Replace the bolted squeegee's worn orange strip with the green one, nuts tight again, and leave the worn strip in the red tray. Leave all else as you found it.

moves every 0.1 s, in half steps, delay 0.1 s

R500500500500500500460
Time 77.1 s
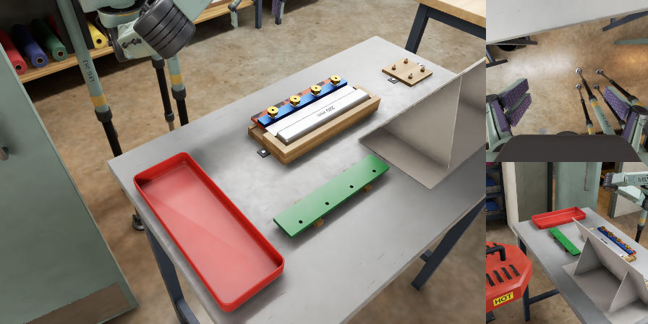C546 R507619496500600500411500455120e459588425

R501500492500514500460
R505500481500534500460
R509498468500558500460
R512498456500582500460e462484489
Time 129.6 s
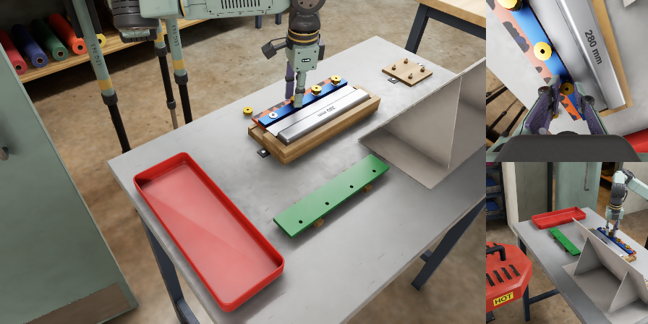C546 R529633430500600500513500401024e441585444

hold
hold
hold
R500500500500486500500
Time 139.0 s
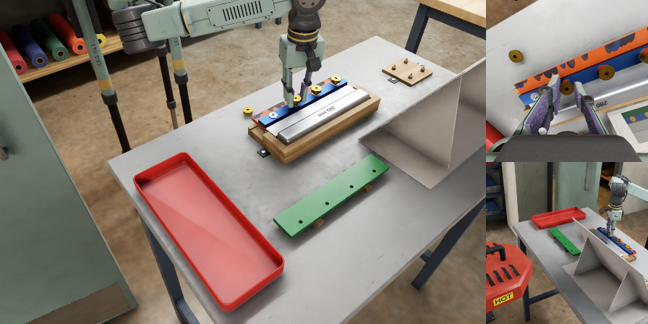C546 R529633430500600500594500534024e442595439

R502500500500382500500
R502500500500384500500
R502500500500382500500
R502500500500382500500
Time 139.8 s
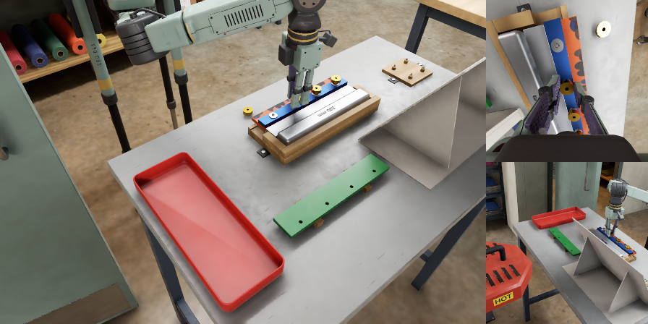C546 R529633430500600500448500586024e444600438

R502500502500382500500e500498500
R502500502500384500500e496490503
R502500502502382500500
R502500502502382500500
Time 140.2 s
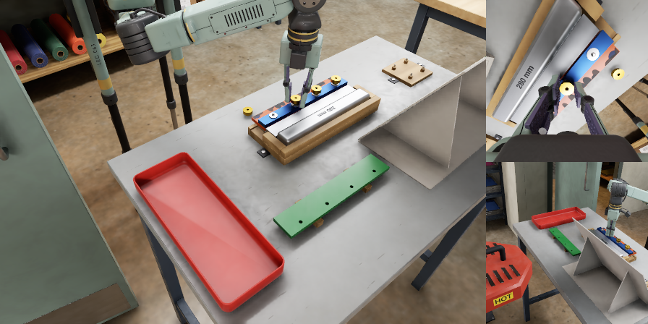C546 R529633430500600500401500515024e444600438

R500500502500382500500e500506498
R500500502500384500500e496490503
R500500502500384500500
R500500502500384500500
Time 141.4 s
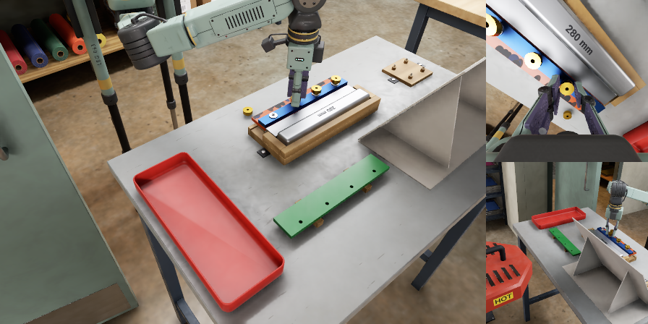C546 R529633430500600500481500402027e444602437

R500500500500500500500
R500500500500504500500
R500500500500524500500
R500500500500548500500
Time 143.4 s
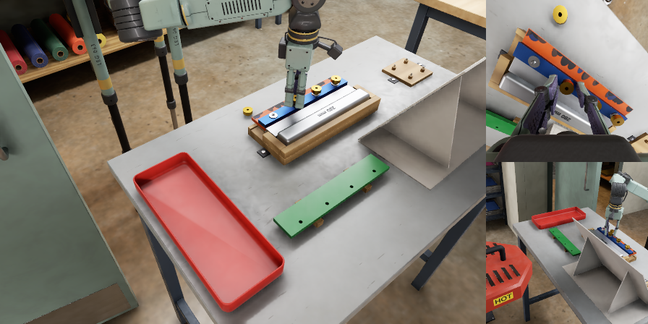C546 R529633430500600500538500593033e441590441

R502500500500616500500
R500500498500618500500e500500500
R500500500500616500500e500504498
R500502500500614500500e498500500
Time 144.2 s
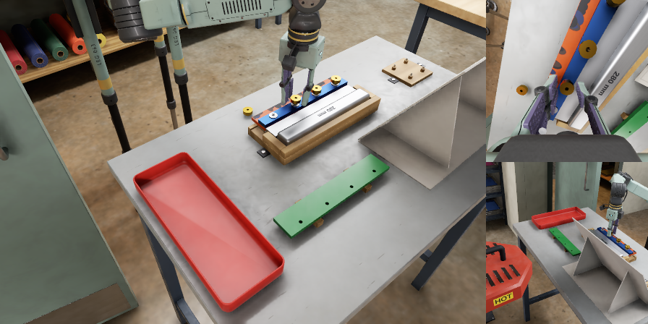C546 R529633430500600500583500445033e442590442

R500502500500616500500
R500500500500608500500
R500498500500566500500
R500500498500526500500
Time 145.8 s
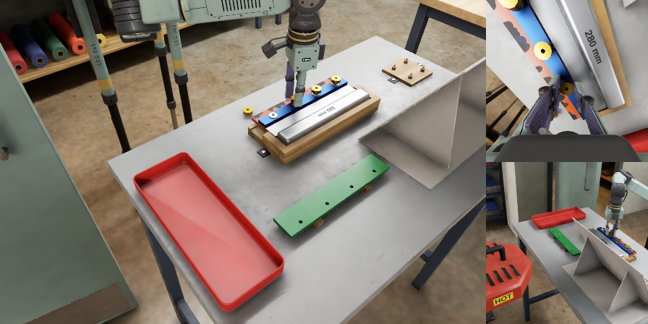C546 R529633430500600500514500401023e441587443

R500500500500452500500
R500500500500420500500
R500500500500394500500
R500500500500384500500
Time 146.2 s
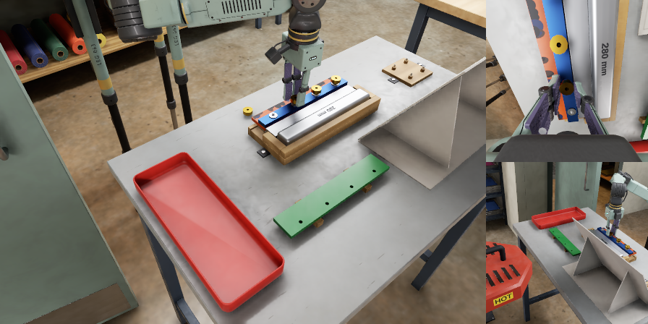C546 R529633430500600500556500417023e441589442

R500500500500384500500
R500500500500384500500
R500500500500382500500
R500500500500384500500
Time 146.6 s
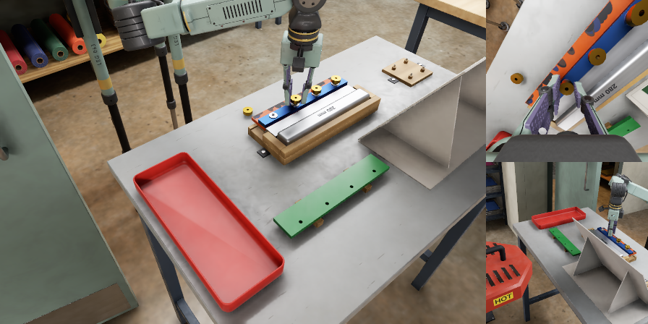C546 R529633430500600500600500492023e442594440

R500500500500384500500
R500500500500382500500
R500498498500382500500e507522493
R500498498500382500500
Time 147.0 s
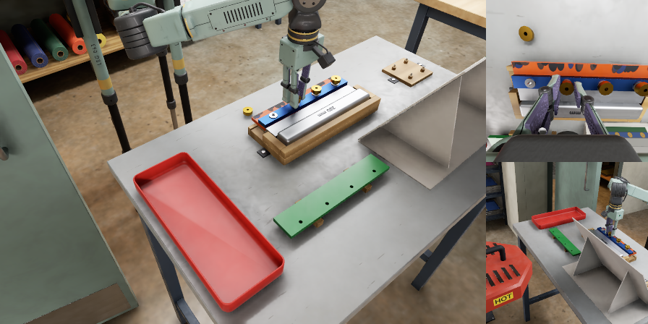C546 R529633430500600500570500571023e443597439

R502498500500384500500
R502498500500382498500
R502500500500380498500e496496501
R500500500500382500500
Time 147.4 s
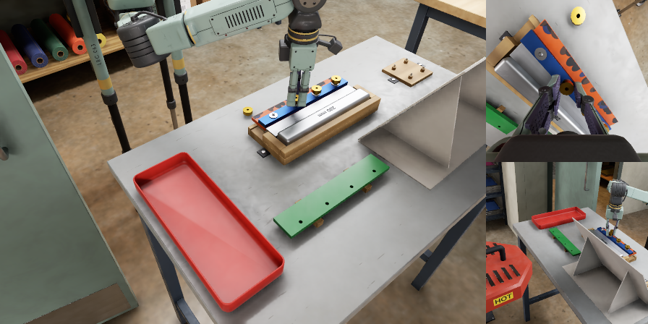C546 R529633430500600500489500599023e444601437

R502500500500384500500
R502498500500382500500
R502498500500384500500e499488504
R502500500500382500500
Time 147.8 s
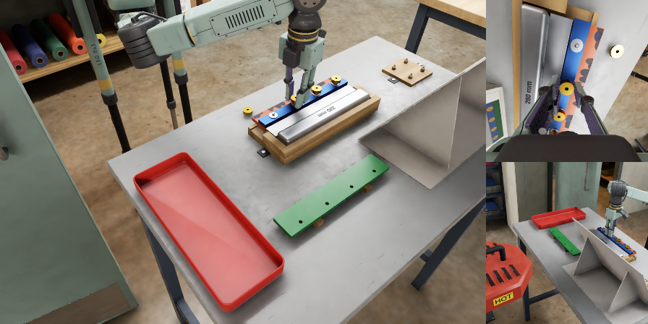C546 R529633430500600500416500554023e444602437

R500500500500384500500
R500500502500382500500
R500500502500380500500e496490503
R500498502502384500500
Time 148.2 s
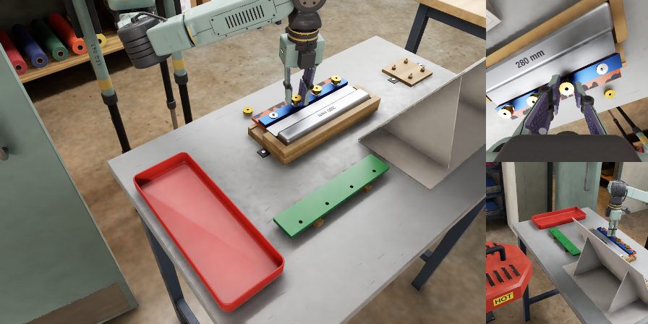C546 R529633430500600499405500469023e444602437

R500500502500386500500
R500498502500382500500
R500500500500390500500
R500500500500430500500
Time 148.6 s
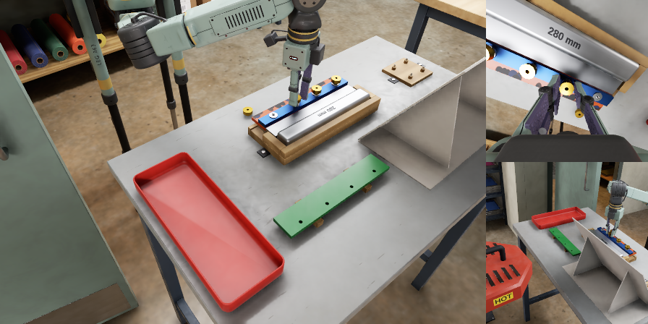C546 R529633430500600500462500407023e444602437

hold
hold
hold
R500500500500500500510
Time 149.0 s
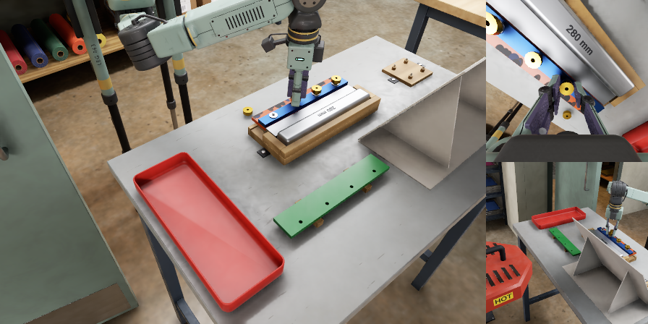C546 R529633430500600500482500402023e445603437

R500500500500500500509
hold
hold
R500500500500518500500
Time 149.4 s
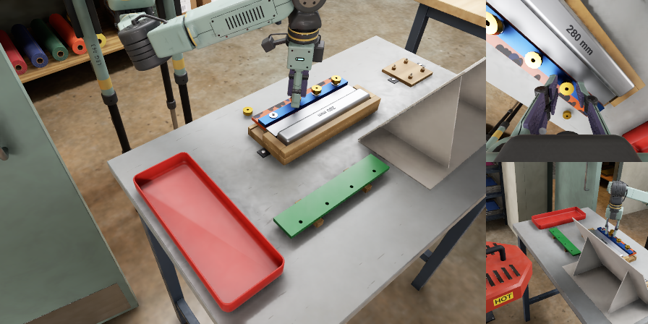C546 R529633430500600500482500402033e445603437

R500500500500552500500
R500500500500584500500
R500498500500604500500
R500498500502616500500
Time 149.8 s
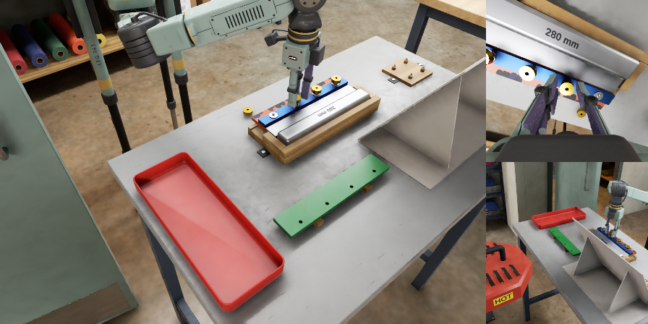C546 R529633430500600500441500420033e444602437

R498500500502618500500
R498500500500620500500
R500500500500620500500
R500500500500618500500
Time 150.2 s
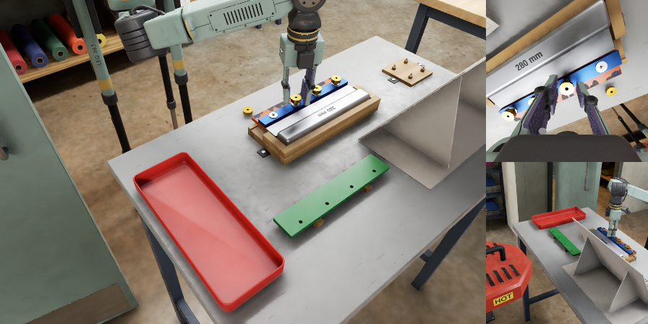C546 R529633430500600500400500497033e443599438

R500500500500616500500
R500498500500618500500
R500500500502620500500e495474509
R500500500500592500500
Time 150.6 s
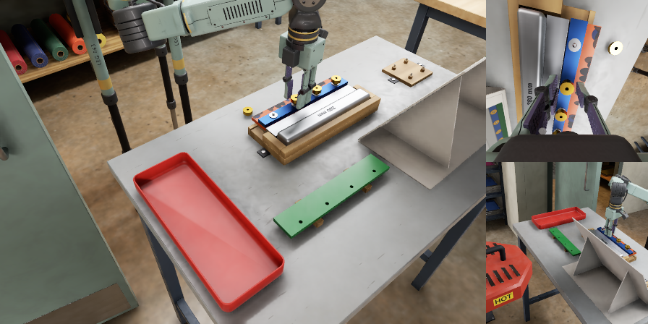C546 R529633430500600500435500576033e443595440

R500500500500542500500
R502500502500510498500
R500500500
hold
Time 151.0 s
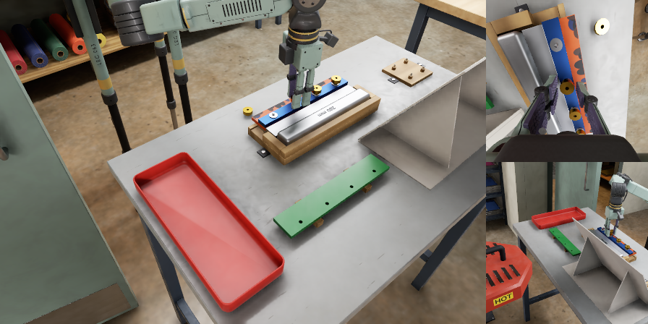C546 R529633430500600500461500592033e442592441

R500500500500500500482
hold
hold
hold
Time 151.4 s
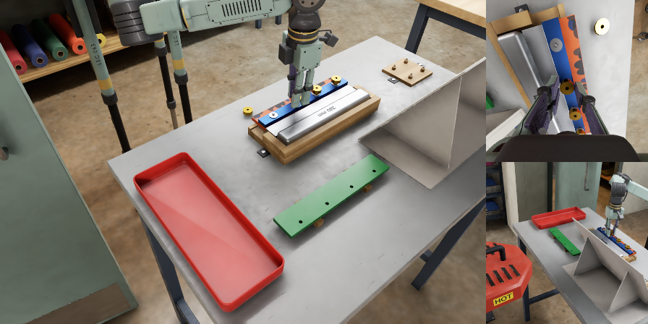C546 R529633430500600500461500592025e442592441

hold
hold
hold
hold
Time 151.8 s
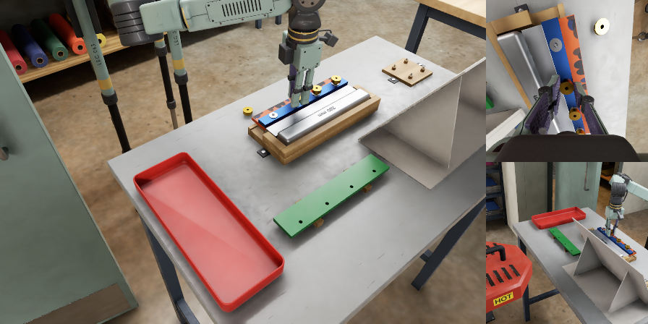C546 R529633430500600500461500592024e442592441

R500500498500484500500
R500500498500456500500
R500500498500426500500
R500500500500400500500
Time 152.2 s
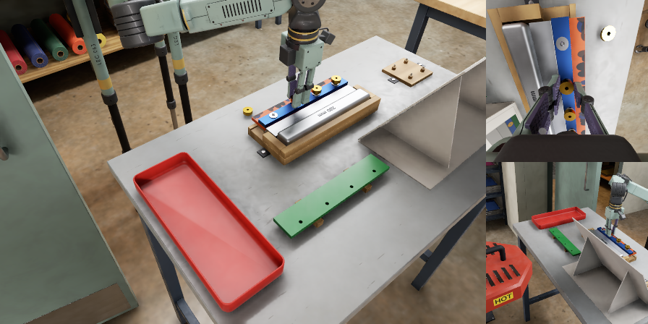C546 R529633430500600500441500581023e442593440

R500500500500386500500
R500500500500380500500
R500500500500382500500
R500500500500380500500
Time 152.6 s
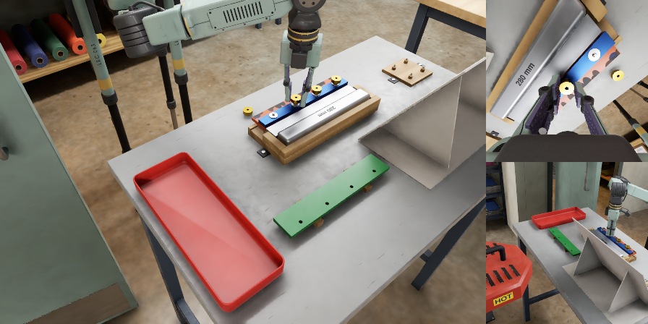C546 R529633430500600500400500508023e443597439

R500500500500384500500
R502500500500380500500
R502500500500382500500
R500500500500380500500
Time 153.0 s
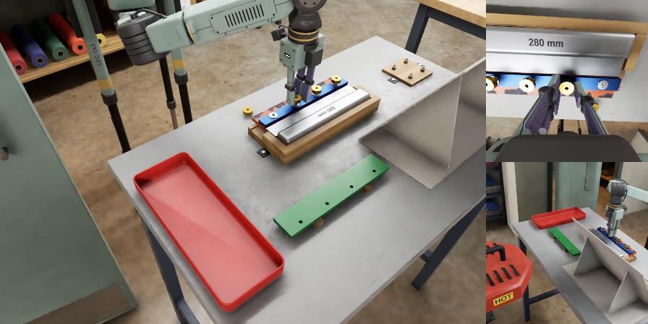C546 R529633430500600500431500427023e444600438

R500498500500410498500
R500494500500454498500
R500492500
hold
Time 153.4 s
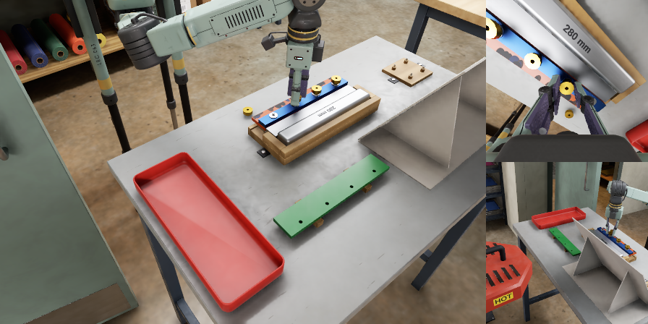C546 R529632430500600500477500403023e445602437

hold
hold
R495486505500512500500
R487476510500528500500
R475480522500558500500
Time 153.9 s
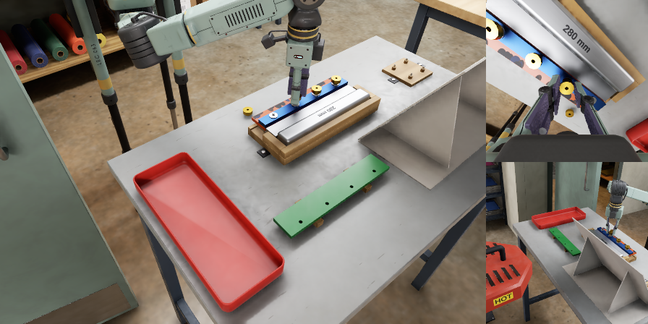C546 R529631430500600500474500403023e444601437

R464492530500586502500
R459498534502600502500
R457500537502604500500
R455500537502606500500
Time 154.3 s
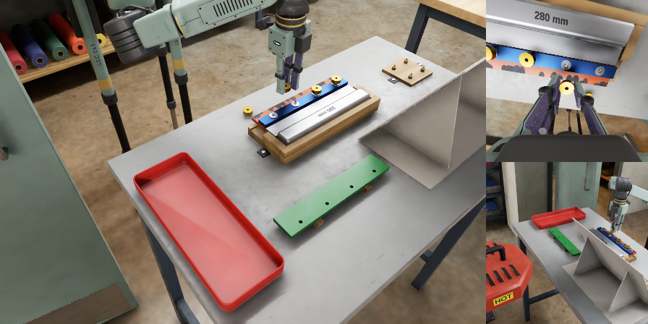C546 R522628436500600500425500434023e437598437

R457504535502608500500
R471516524502608502500
R486530512502606502500e473474510
R493540505502610500500e482492503
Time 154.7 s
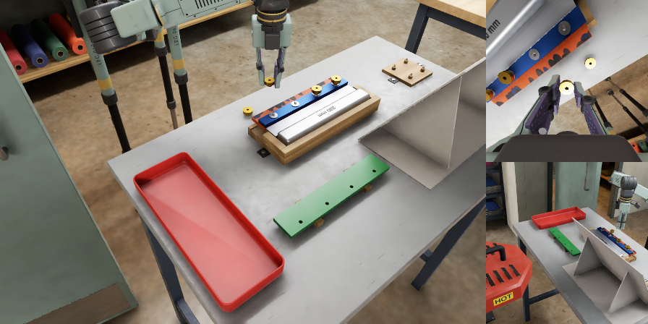C546 R513630443500600500400500508023e426593437

R496542501500608500500e489512494
R500544500500602500500e495514493
R502540500500592500500e497522490
R502530500500570498500e497520490
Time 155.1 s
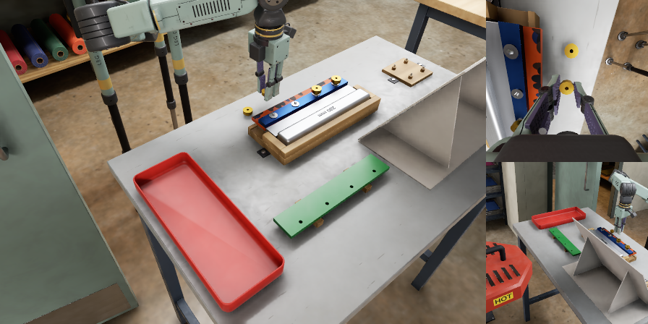C546 R512639444499600500437500578023e424593437

R500522500500544500500
R498516500500522500500
R500514500500508500500
R500510500
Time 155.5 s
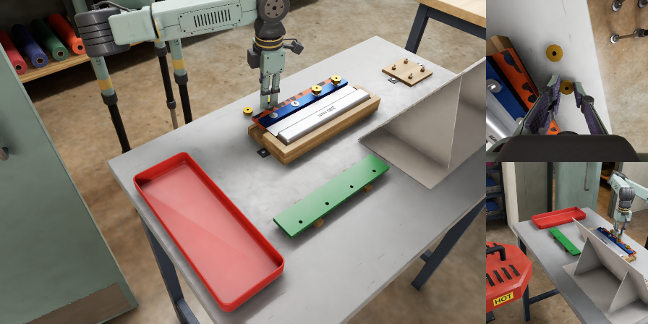C546 R513645444500600500471500596023e423595435

hold
hold
R500500500500500500512
hold
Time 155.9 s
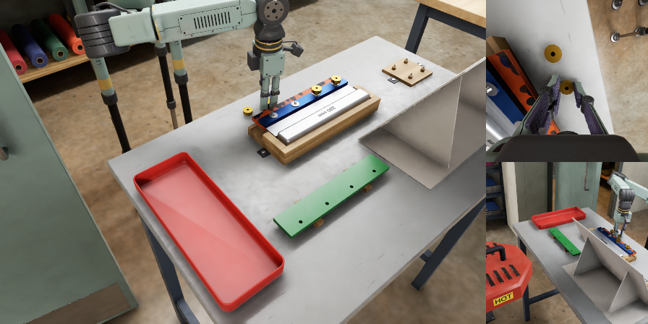C546 R513646444500600500471500596023e423596435

hold
hold
hold
hold
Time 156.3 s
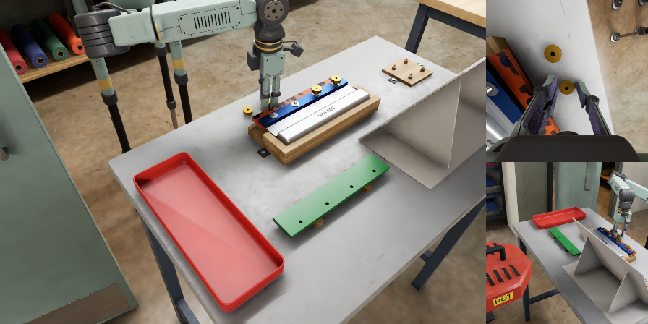C546 R513646444500600500471500596036e423596435

R500488500500502500500
R500464500500508500500
R500444500500534500500e503478510
R500432500500570500500e508478511
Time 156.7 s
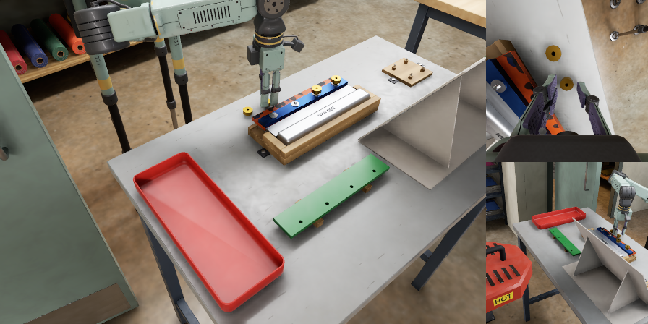C546 R513640444500600500477500597036e423594436

R508434499500596500500e515470516
R522444499500606500500e529476516
R542462496500610500500e547484515
R564486493500612500500e567498512
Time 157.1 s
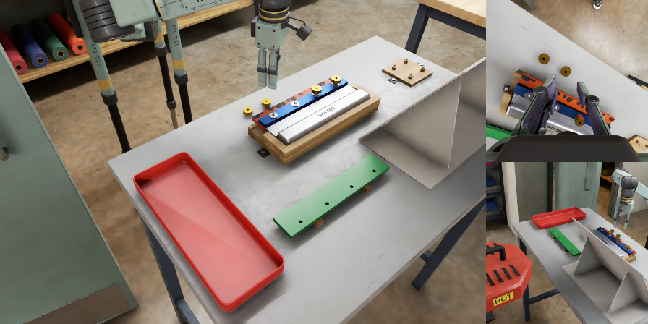C546 R516627443500600500548500588036e427588439

R578500492500612500500e578498519
R582506492500612500500e579492527
R580502492498612500500e579500529
R578502492498612500500e581512526
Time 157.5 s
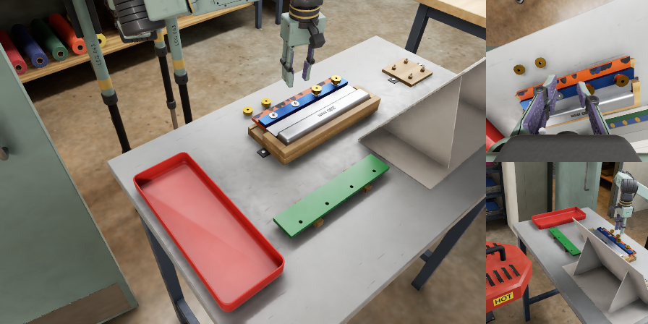C546 R532626441499600501598500521036e443587443

R562512493498614500500e562510523
R534520495498614498500
R512524496498612498500
R502524500500610498500
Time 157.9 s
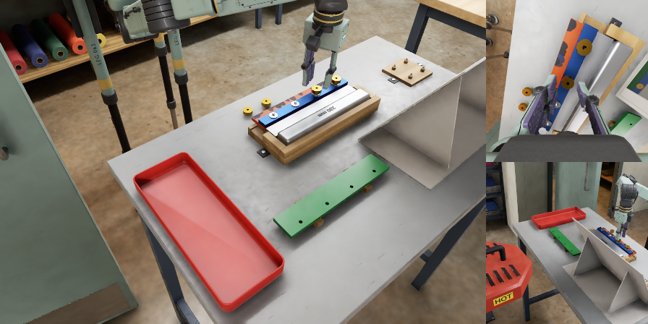C546 R543629440499600500580501440036e456589448

R500522500500592498500
R500516500500570500500
R500510500500542500500
R500504500500516500500
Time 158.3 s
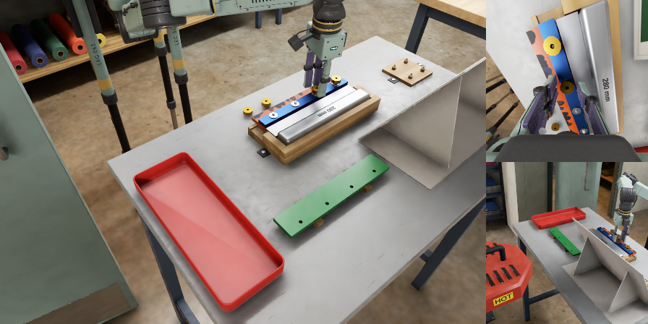C546 R543633440500600500530500405036e454587449

R500500498500504500500
hold
hold
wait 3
R500500500500500500479
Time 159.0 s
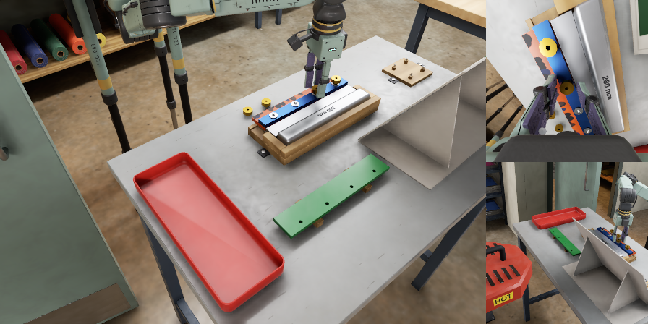C546 R543633440500600500526500404036e454587449

hold
hold
hold
hold
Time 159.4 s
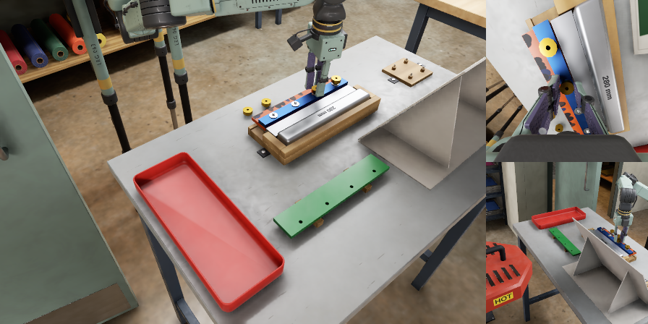C546 R543633440500600500526500403024e454587449

hold
hold
hold
R500500500500486500500
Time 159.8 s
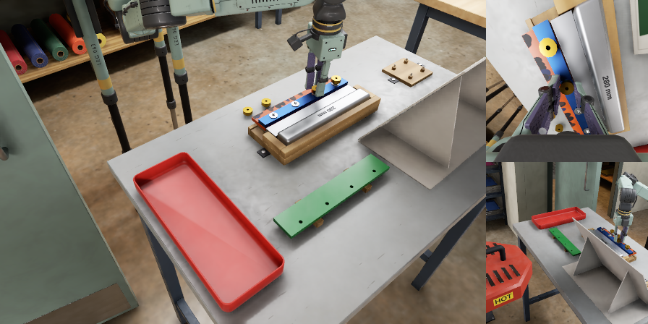C546 R543633440500600500526500403024e454587449

R500500502500464500500
R500500502500436500500
R500500502500408500500
R500500502500392500500
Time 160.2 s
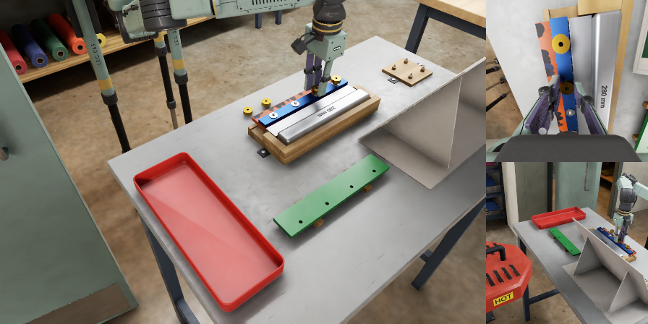C546 R543633440500600500558500419023e455588448

R500500500500386500500
R500500500500384500500
R500500500500386500500
R500500500500384500500
